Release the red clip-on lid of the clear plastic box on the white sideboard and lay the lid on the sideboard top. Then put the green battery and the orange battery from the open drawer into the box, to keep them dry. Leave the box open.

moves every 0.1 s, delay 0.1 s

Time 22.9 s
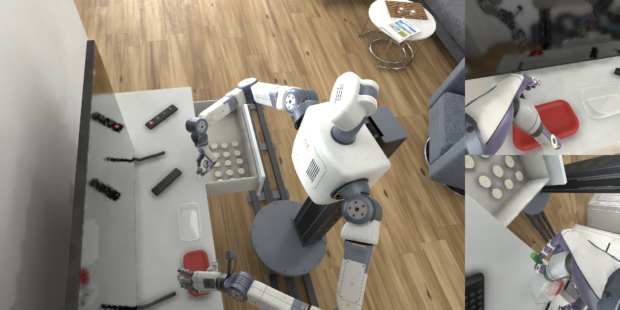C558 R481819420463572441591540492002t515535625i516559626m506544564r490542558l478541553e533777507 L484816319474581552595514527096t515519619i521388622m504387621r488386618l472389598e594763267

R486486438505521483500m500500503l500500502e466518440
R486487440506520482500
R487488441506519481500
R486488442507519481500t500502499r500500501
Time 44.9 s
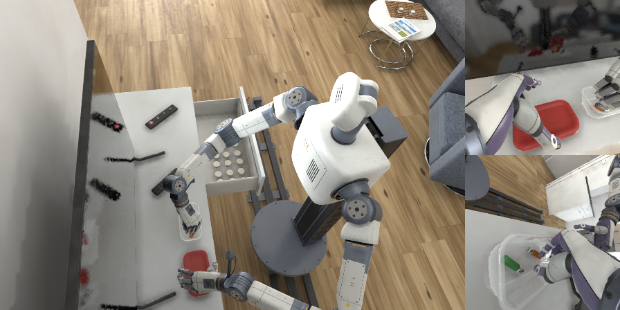C558 R472831361478591465585500447008t515531624i516564626m506543574r490540566l478539560e509783451 L484816319474581552595514527096t515519619i521389622m504387621r488386618l472389598e594763267

R500474500 L510490496500498504500
R501459501 L516485494501497506500
R502454501 L518483493501496506500
R508454507498500502500t500488500i499511500 L518483494501496506500
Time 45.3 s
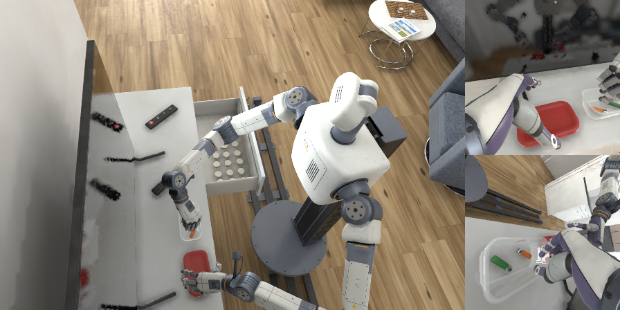C558 R472817361478591465585500447008t515531624i516564626m506543574r490540566l478539560e506779453 L489811317466579551593520531096t515519619i521389622m504387621r488386618l472389598e602763266

R518459516494501505500t500485500i499514500e504501531 L517484494501497506500
R530465527491501509500e515510549 L517484494501497506500
R540472536488501512500e525513561 L517483494501496506500
R546477540486502513500 L518483494501496506500
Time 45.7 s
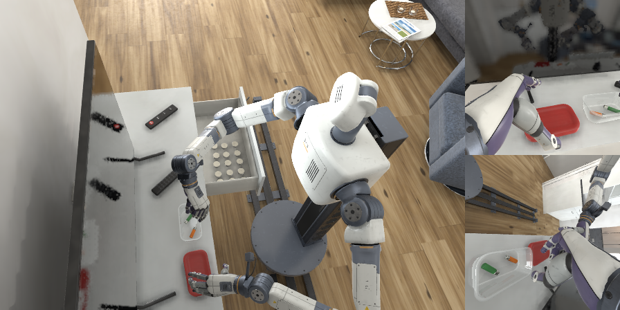C558 R483802370467583456583504445029t515516624i515577626m506543574r490540566l478539560e511782471 L496804314457575550589527536096t515519619i521388622m504387621r488386618l472389598e613762265

R547480541486502513500 L517483494501497506500
R537485532489501511500 L513488495500498505500
R519492516494500506500 L506494497
hold
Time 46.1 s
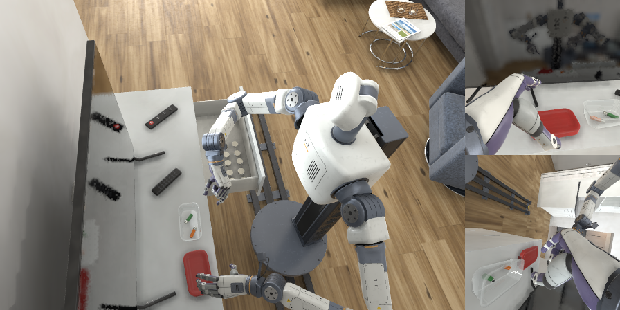C558 R497795382454570446581508442030t515516624i515578626m506543574r490540566l478539560e522783491 L501799312451572549586533539096t515519619i521388622m504387621r488386618l472389598e620761265

R499501498
hold
L501500501
hold
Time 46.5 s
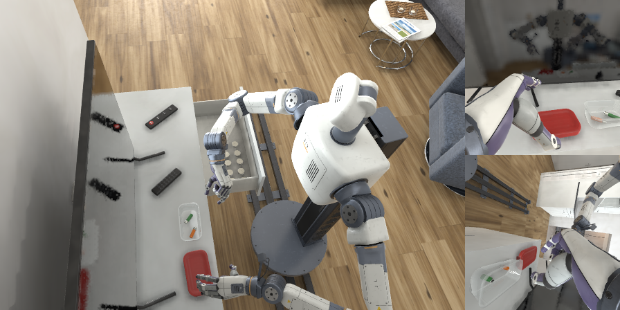C558 R497795382454570445581508443030t515516624i515578626m506543574r490540566l478539560e524783492 L500799312451572549586533539096t515519619i521388622m504387621r488386618l472389598e621761265

hold
hold
hold
hold
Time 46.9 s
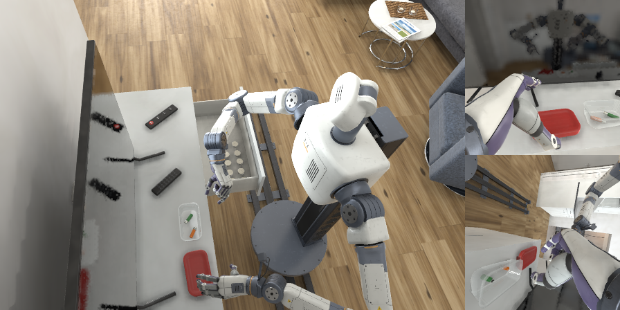C558 R497795382454570445582508443030t515516624i515578626m506543574r490540566l478539560e524783492 L501799312451572549586533539096t515519619i521388622m504387621r488386618l472389598e621761265

hold
hold
hold
hold
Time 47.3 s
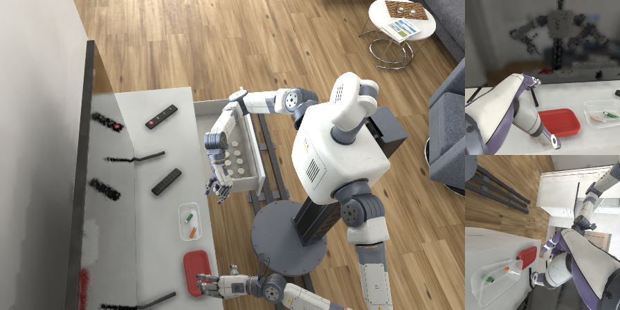C558 R497795382454570445582508443030t515516624i515578626m506543574r490540566l478539560e524783492 L501799312451572549586533539096t515519619i521388622m504387621r488386618l472389598e621761265

hold
hold
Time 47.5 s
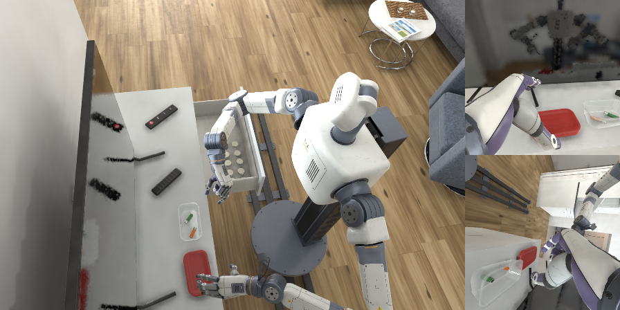C558 R497795382454570445582508443030t515516624i515578626m506543574r490540566l478539560e524783492 L501799312451572549586533539096t515519619i521388622m504387621r488386618l472389598e621761265

hold
hold
hold
hold
Li500496498
hold
hold
hold
Li500498498
hold
hold
hold
hold
hold
hold
hold
hold
hold
hold
hold
hold
hold
hold
hold
hold
hold
hold
hold
hold
hold
hold
hold
hold
hold
hold
hold
hold
hold
hold
hold
hold
hold
hold
hold
hold
hold
hold
hold
hold
hold
hold
hold
hold
hold
hold
hold
hold
hold
hold
hold
hold
hold
hold
hold
hold
hold
hold
hold
hold
hold
hold
hold
Li500497498
Li500497498
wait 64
done
